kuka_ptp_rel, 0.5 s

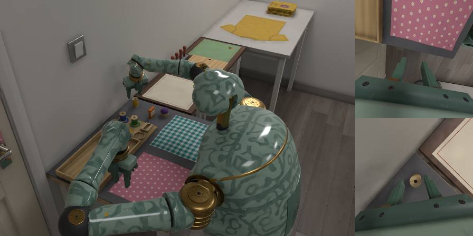R joints 114 35 -98 52 -126 93 25, 745 -373 69, 26 -17 -95, -57 -82 -1, 48. L joints 116 48 -78 127 150 -127 36, 433 181 132, -1 1 -100, -100 1 1, 36. Torso joints 149. Base. Camera -88 808 1004, 36 -71 -60, -89 -45 1

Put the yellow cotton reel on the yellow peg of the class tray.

R: PTP_REL {A1 -4.25, A2 0.26, A3 0.78, A4 0.13, A5 -0.22, A6 -4.35, A7 2.62}
